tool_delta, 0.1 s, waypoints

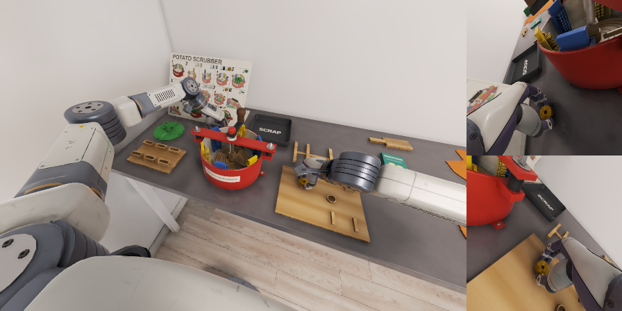R 247 455 304, 0 100 0, 7 0 100, 25, tips 15 28 124, 24 68 125, 6 67 125, -10 42 56, -22 42 51. L -76 459 585, 0 100 0, -100 0 2, 25, tips 15 -27 124, 23 -67 125, 6 -67 125, -10 -42 57, -22 -41 51. Base. Camera 478, 0 73 69, 100 0 0

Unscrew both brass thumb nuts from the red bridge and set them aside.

R500500500500500500486t501516495i499492498m500493497r500499501l501499500 L500500502500500500486t501485496i499507498m500508497r501500500l501501501 B500500500
